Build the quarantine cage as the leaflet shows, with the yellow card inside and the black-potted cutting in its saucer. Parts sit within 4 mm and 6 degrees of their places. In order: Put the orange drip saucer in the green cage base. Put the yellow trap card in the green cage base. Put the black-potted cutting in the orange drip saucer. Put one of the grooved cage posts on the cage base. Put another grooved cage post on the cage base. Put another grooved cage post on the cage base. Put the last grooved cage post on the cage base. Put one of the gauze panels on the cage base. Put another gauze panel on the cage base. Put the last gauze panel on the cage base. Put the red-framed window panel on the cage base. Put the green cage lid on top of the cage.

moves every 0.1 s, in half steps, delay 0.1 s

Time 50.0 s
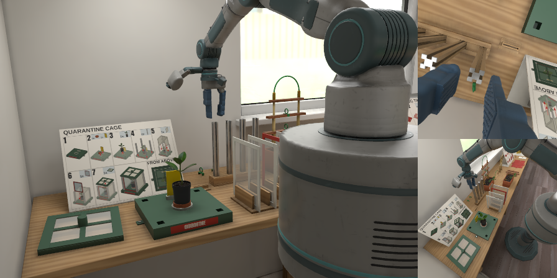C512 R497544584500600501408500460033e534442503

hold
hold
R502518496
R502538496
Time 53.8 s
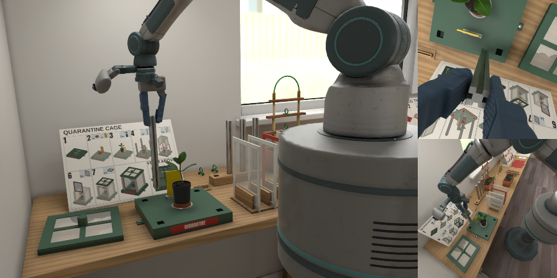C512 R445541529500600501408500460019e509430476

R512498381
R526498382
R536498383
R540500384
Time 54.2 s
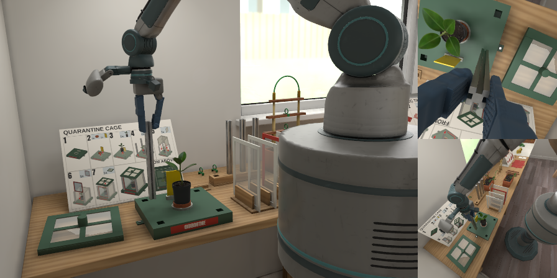C512 R447541506498600502408499461019e510419464

R540502388
R536506398498498498500
R524522432
R512536469
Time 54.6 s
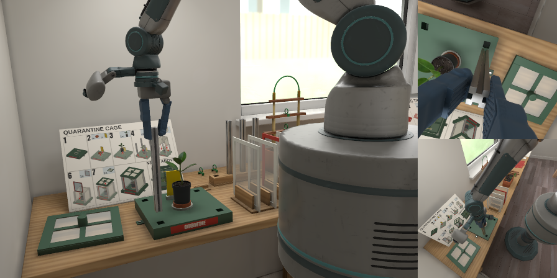C512 R454543484499600501408499460019e513410453

R503530494
hold
R502496498
hold
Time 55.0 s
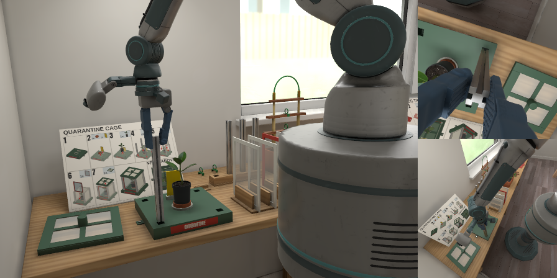C512 R455548483499600500408500460019e511412453

hold
R502498496
R503500494
R503500494
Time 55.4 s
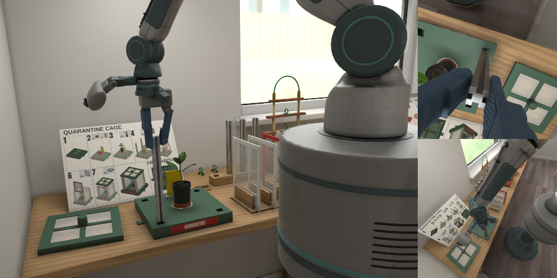C512 R455548482499600501408500460019e511412453

R502500496
R502502496
R502506498
R502508498
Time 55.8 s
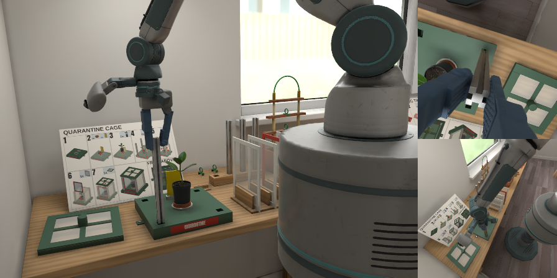C512 R455549482499600501408500460019e510412453

R502508498
R502508496
R502508496
R502508496
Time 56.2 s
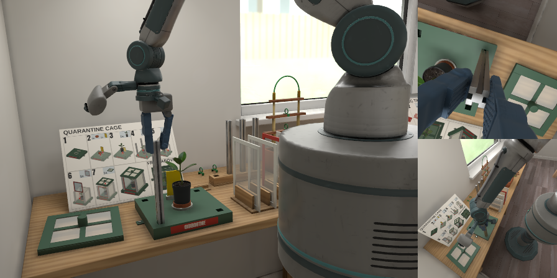C512 R455552482499600501408500460019e509413453

R502508496
R502508496
R504508497
R504508498
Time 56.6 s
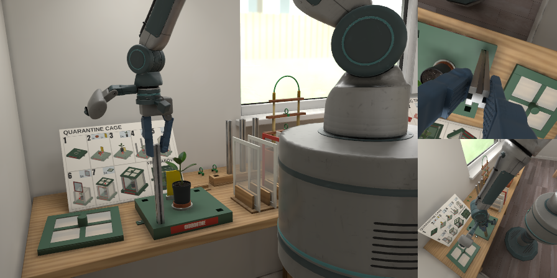C512 R455554482499600501408500460019e508415453

R504510498
R502510498
R502508496
R502504496
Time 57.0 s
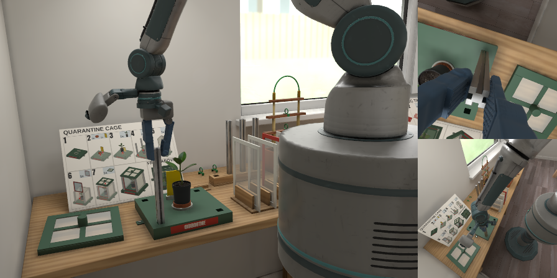C512 R455557482499600501408499460019e507416454

hold
R502498498
R502498498
hold
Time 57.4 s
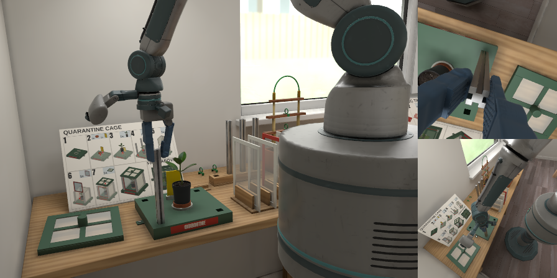C512 R455557482499600501408500460019e507416454

R502498496500500500514
hold
hold
hold
hold
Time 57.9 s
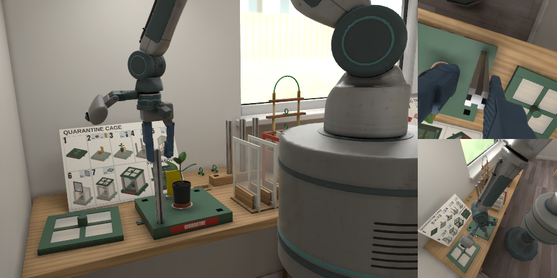C512 R455557482499600501408500460033e507417454

hold
R498496498
R495492495
R497474496
R498452496
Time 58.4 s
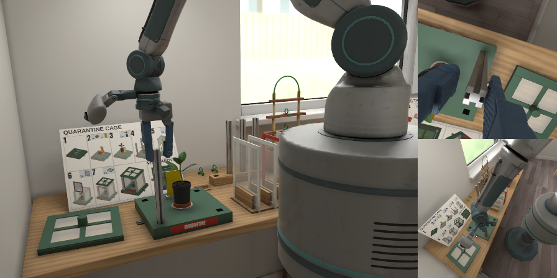C512 R454557481499600501408500460033e506417454

R502422498502498502500
R506404503
R517412528500496500500
R532440556
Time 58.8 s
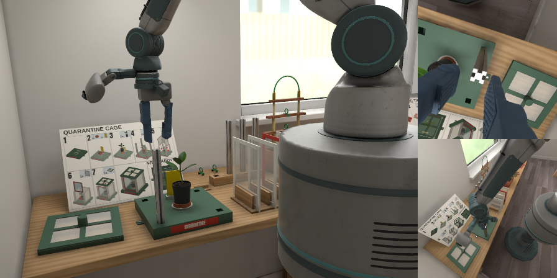C512 R455541482498600502409499459033e513409451

R548476584497500496500
R557496595497504496500
R561506600497506494500
R561506600497506496500
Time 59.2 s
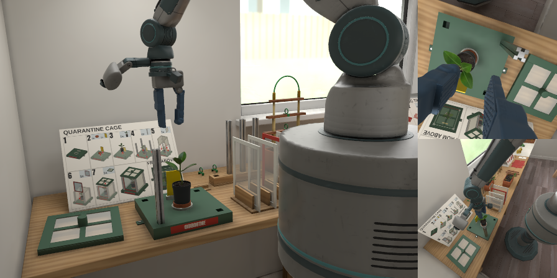C512 R464537500500600499409500459033e520407457

R561506600497504496500
R560506602497504496500
R558506602
R558506602498504498500
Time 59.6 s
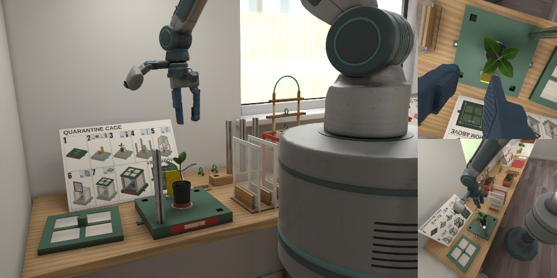C512 R476538521503600496407502462033e523412469

R559506600
R558506602500502500500
R558506602
R558506602502500502500
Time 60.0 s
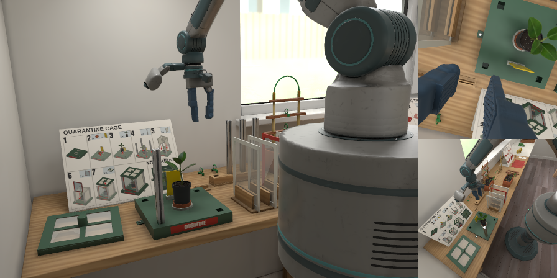C512 R487540542504600494407501464033e528418481

R558506602
R558506602504498502500
R558506602
R558506602506498503500
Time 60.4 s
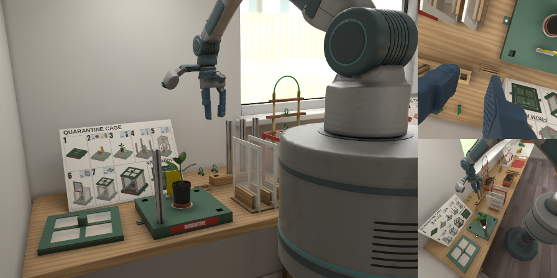C512 R498542564502600495407500463033e534427493

R556506601508496503500
R555504597508496503500
R545504578508496503500
R533502558
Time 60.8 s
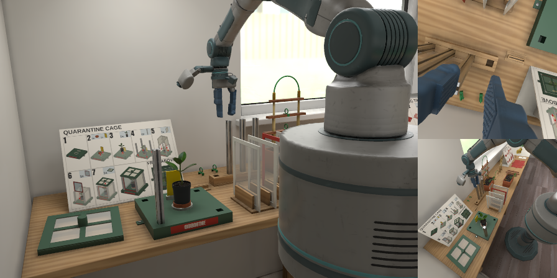C512 R509543584501600498408500461033e539438503

R519500528506498501500
R507498509
hold
hold
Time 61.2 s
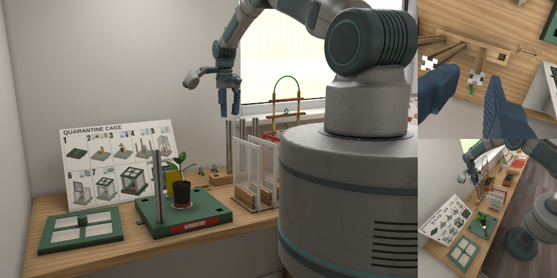C512 R512544590500600501409500460033e542443506

hold
R502518498
R502538496
R504552497
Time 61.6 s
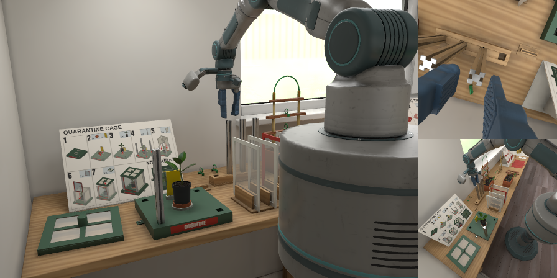C512 R512546590500600501409500460033e542443506

R504548497
R508534499
R510518499
R508504501
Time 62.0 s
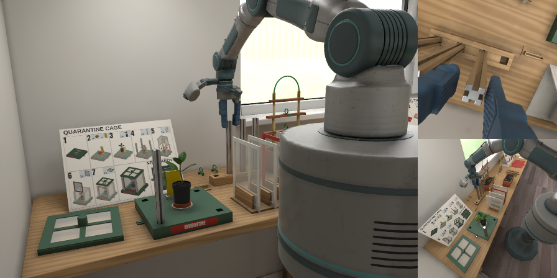C512 R513555590500600501409500460033e541448509

hold
hold
R502496496
R502496496500500500467
hold
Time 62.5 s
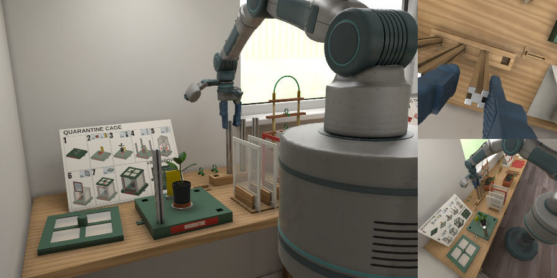C512 R513556591500600501409500460033e542449509

hold
hold
hold
hold
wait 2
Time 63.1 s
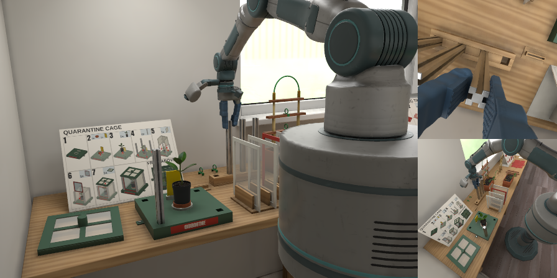C512 R513556591500600501409500460019e542449509

R502464498
R500430496
R493398489
R481398478
R451424458500502500500
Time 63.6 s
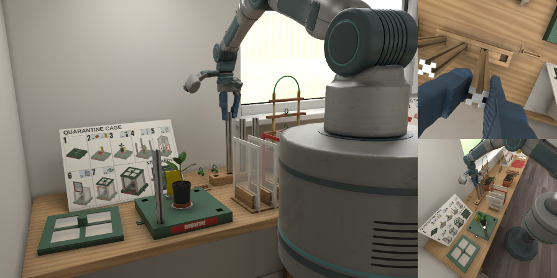C512 R513545590500600501408500460019e542442506

R425464437
R411496423
R409504421
R411504421
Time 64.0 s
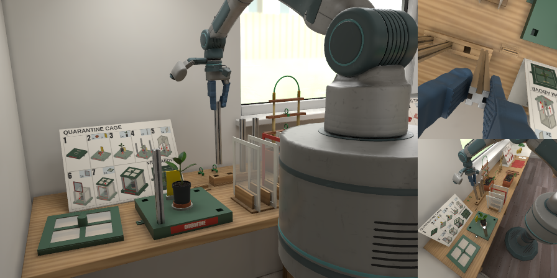C512 R499536579500600501408501461019e536433498

R411504423
R411504423
R409506423
R409506423
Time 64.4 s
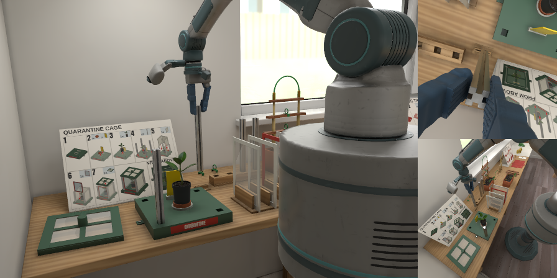C512 R481537563500600501408501461019e527430491

R409504423500498502500
R411504423
R411504423
R409506423
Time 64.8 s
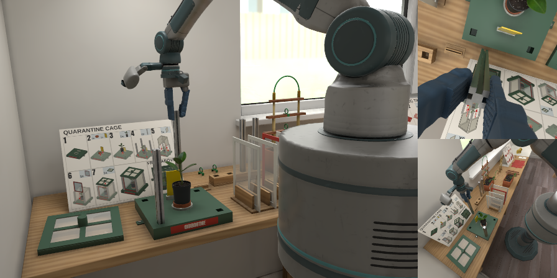C512 R462539548500600501408500460019e517429483

R409506423
R413508423
R422512430
R449526454
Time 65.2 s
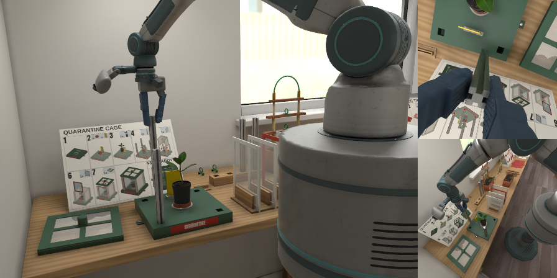C512 R443541532500600501408500460019e507432476

R478538479
R498528496
hold
hold
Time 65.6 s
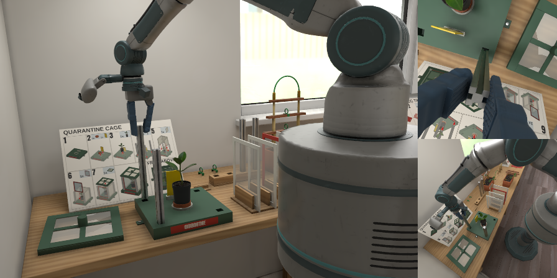C512 R436548526499600501408500460019e502437474

hold
hold
R502498496
R503500494
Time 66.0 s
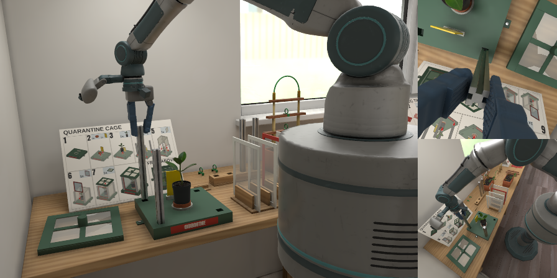C512 R436548526499600501408500460019e502436474

R505500493
R505500495
R502502496
R502506498
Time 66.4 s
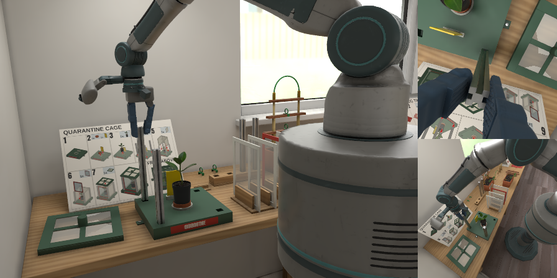C512 R436549525499600501408500460019e503436474

R502508498
R502508498
R502508496
R502508496
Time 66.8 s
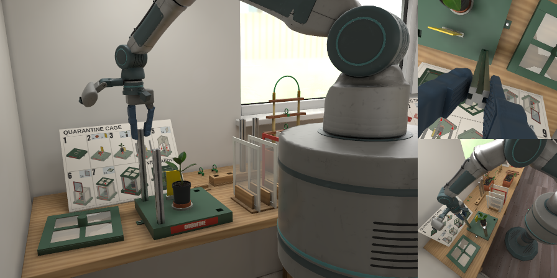C512 R436551526499600501408500460019e502437475

R502508498
R502508498
R502508498
R502508498
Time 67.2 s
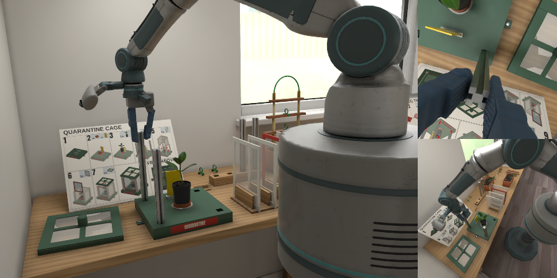C512 R436553526499600501408500460019e501439475

R502508498
R502508498
R502508496
R502508496
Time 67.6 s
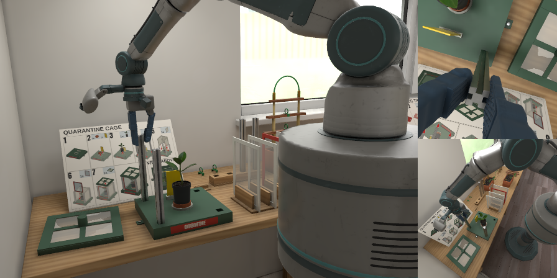C512 R436556526499600501408500460019e501440475

R502504496
R502500498
hold
hold
R502500498500500500514
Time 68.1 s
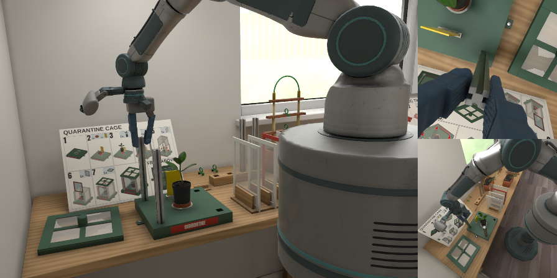C512 R436557526499600501408500460019e501441476

hold
hold
hold
hold
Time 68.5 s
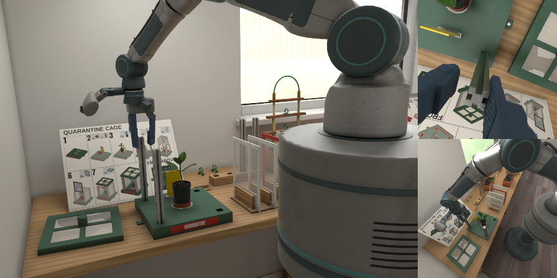C512 R436557526499600501408500460033e500441476

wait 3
R498494496
R497490496
R497472496
R500450496
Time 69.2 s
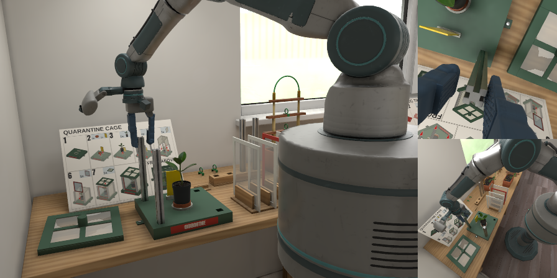C512 R435556525499600501408500460033e500441475

R502418498
R508400503
R536416522498500498500
R569452547497500496500
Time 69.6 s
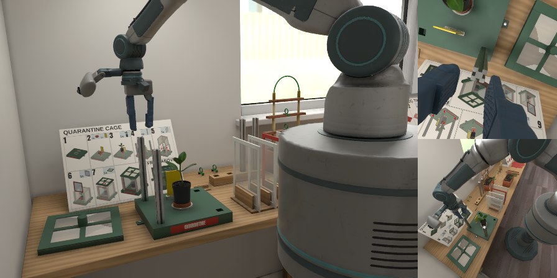C512 R436540526499600501408500460033e503434473

R593484566495500495500
R598498570495500495500
R601506568
R599506568496500498500
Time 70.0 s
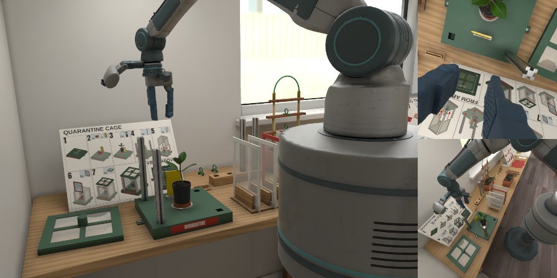C512 R454538539502600498409501460033e512430479

R598504570496502498500
R598506570
R598506570
R598504570500500500500
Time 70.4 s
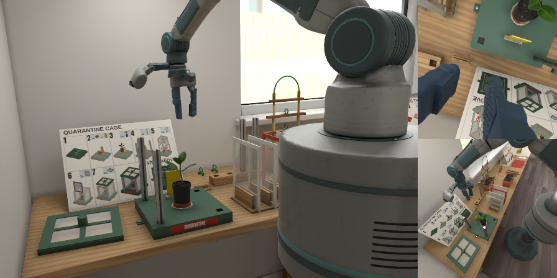C512 R473540554503600495408501460033e521431488

R598504570
R598506570500502500500
R598506572502502500500
R598506572
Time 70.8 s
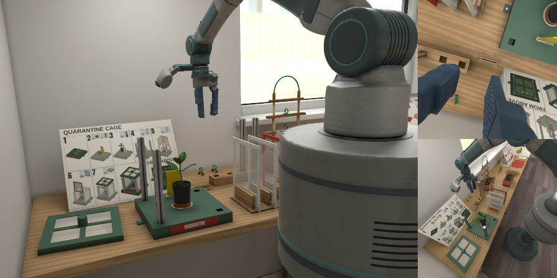C512 R493541570503600495408500461033e530434496

R598506572504500502500
R596506570506500503500
R596504570508498503500
R591504565
